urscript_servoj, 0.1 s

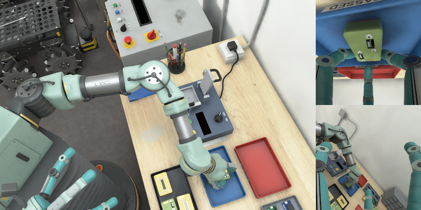R joints 85 24 -43 129 -130 66 -79, 399 89 1418, 29 95 -10, 95 -27 16, 142, tips 0 -82 147, 71 41 147, -71 41 147. L joints 94 41 -121 85 -137 70 -164, 639 354 941, 41 27 -87, -86 45 -26, 41, tips 0 34 147, 31 -18 147, -13 -8 141. Torso joints 446. Camera 632 74 1962, -30 36 -88, 87 47 -11
servoj([1.4907, 0.4121, -0.7498, 2.2486, -2.2606, 1.1500, -1.3805]) # right
rq_move(0) # right
set_thumb([0.000, -0.082, 0.147]) # right
set_index([0.071, 0.041, 0.147]) # right
set_middle([-0.071, 0.041, 0.147]) # right
servoj([1.6428, 0.7076, -2.1070, 1.4893, -2.3863, 1.2153, -2.8669]) # left
rq_move(182) # left
set_thumb([0.000, 0.034, 0.147]) # left
set_index([0.031, -0.018, 0.147]) # left
set_middle([-0.013, -0.008, 0.141]) # left
set_torso([0.446])

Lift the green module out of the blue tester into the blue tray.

servoj([1.4904, 0.4119, -0.7502, 2.2477, -2.2602, 1.1493, -1.3815]) # right
servoj([1.6328, 0.7044, -2.1065, 1.4808, -2.3874, 1.2091, -2.8627]) # left
rq_move(209) # left
set_thumb([0.000, 0.019, 0.142]) # left
set_index([0.017, 0.000, 0.141]) # left
set_middle([-0.014, -0.008, 0.141]) # left
